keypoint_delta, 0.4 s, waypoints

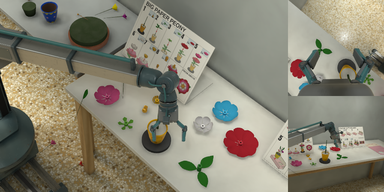R 135 1505 978, 6 85 -52, -99 10 6, 96. Base. Camera 1710, 2 79 62, 100 -3 0

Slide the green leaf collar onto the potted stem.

R625625543513485493515461439
